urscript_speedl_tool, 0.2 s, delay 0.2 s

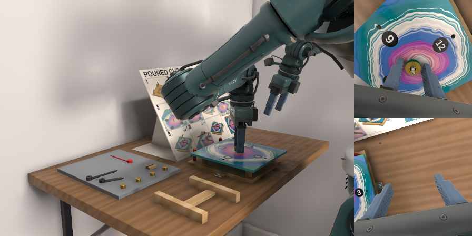R 320 221 1079, -23 95 22, 65 -2 76, 76. L 178 295 909, 0 100 0, 4 0 100, 34. Base. Camera 354, 0 23 97, 100 0 0

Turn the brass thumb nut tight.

speedl(in_tool([0.000, 0.000, 0.000, 0.00, 0.00, 0.00]), a=5) # right
rq_move(79) # right
speedl(in_tool([-0.003, 0.001, 0.004, 0.00, 0.00, -0.03]), a=5) # left
rq_move(255) # left
set_base([0.000, 0.000, 0.00])
